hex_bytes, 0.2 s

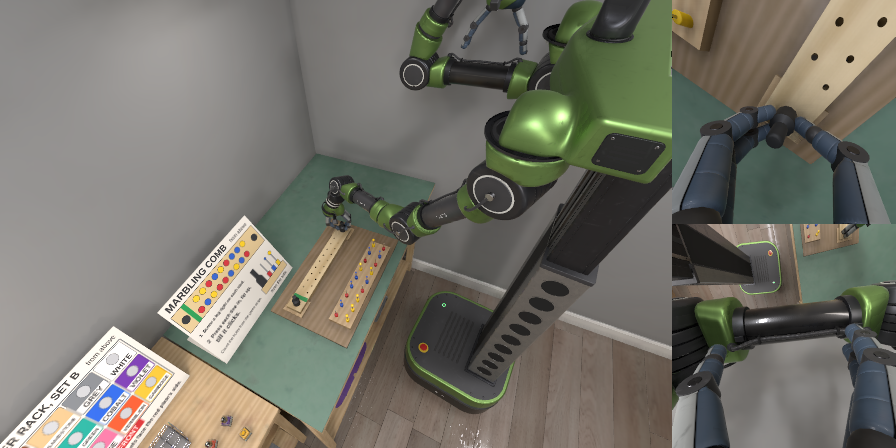R 389 373 916, 0 100 0, -83 0 55, 126, tips 0 -75 146, 12 74 147, -12 74 147. L -74 1044 880, 22 97 -1, -97 22 -1, 18, tips 0 18 145, 12 -17 146, -12 -17 146. Base. Camera 1898, -7 76 65, 100 9 0

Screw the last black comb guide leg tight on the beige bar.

8008008008008008000008008008008008008008008008007ED7FE8027FA8C3B8EF95800800800800800800800800800800800800
